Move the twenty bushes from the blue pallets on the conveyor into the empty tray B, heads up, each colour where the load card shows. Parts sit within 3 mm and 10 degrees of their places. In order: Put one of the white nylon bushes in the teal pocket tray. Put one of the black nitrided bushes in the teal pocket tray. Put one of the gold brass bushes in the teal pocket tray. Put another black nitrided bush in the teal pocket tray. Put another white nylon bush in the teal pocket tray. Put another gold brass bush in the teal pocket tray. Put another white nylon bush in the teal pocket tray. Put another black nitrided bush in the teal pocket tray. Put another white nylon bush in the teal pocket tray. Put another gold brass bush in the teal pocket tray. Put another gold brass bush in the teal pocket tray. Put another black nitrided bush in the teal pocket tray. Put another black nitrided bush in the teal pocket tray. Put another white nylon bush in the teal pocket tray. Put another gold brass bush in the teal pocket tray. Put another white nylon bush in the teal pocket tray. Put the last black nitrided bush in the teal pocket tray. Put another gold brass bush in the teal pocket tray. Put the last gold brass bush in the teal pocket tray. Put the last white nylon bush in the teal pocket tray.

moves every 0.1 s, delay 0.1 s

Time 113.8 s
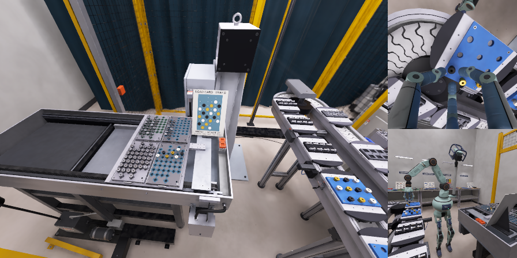C541 R672639247500600500510500599029t500477647i520511647m481511646e602524246

R500500501500500500500
hold
R500501500
R500508500
R499515500
R499515500
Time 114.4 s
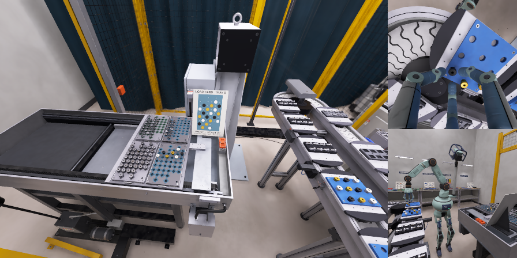C541 R672642247500600500511500599029t500477647i520511647m481511646e604526246

R500511500
R500506500
R500502500
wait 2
Rt500505500i496498500m504498500
hold
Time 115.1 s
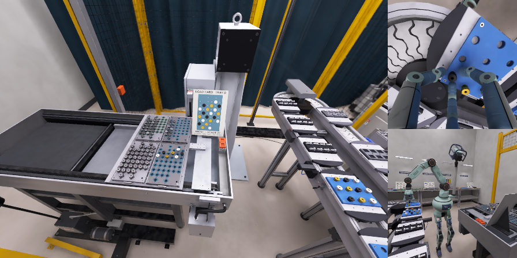C541 R672645247500600500510500599029t500477647i520511647m481511646e606527246

Rt500505500i496498500m504498500
Rt500505500i496497500m504498500
Rt500503498i496498498m504498498
Rt500512494i486492492m514492492
Rt500517491i479488487m520488487
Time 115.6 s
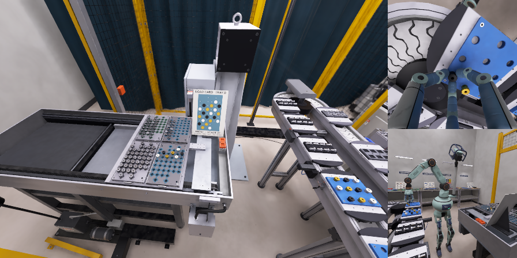C541 R672645247500600500511500599017t500484647i515508647m485508646e606527246

Rt500519490i476486484m523486484
R500498500t500521488i473485481m527485481
R500494500t500520488i474486481
R500489500t500519489i475486482m526486482
R500484500i476487483m525487483
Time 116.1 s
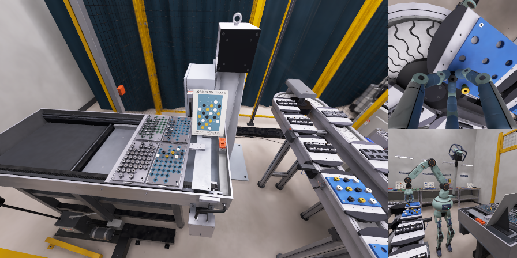C541 R672644247500600500511500599012t500487645i513507645m487507645e605526246

R496481505
R488481514500499500500t500518490i476487484
R480484523500497500500
R473488531500496500500i476488484m524487484
R467492536500496501500t500517490
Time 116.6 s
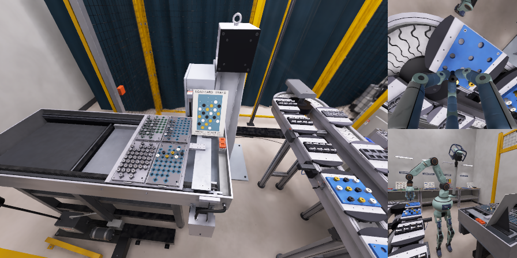C541 R667635253501600500509500600013t500487645i513507645m487507645e597521248

R464494538500496501500m524488484
R462496539500495501500
R460497540501494501500
R460497538501494500500
R460498538501494500500
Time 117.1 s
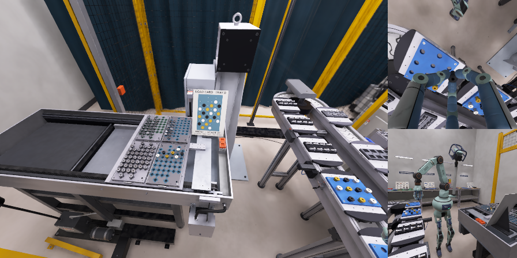C542 R648632273500600499499501600013t500487645i513507645m487507645e582516254

R459499537500493501500
R458500537500492501500
R458500536501492501500
R457500535501492501500
R456500534501492501500
